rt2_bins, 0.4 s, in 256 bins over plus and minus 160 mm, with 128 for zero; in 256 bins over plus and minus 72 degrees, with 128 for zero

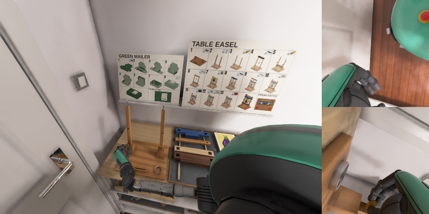R 549 -138 882, 70 -69 -19, 72 68 17, 5, tips 15 36 124, 23 56 125, 6 56 125, -10 43 56, -22 41 51. L 4 360 482, -68 16 -72, -73 -9 67, 25, tips 15 -27 124, 21 -67 126, 4 -66 125, -12 -68 122, -27 -70 109. Base. Head -36 31. Camera 83 -53 1451, 68 -50 -53, -59 -81 1

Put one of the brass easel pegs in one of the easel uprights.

0 135 120 126 128 128 128 255 128 128 128 128 128 128 128 128 128 128 128 128 128 128 128 128 128 128 128 128 128 188 128 128 128 128 128 128 128 128 128 128 128 128 128 128 128 128 128 128 128 128
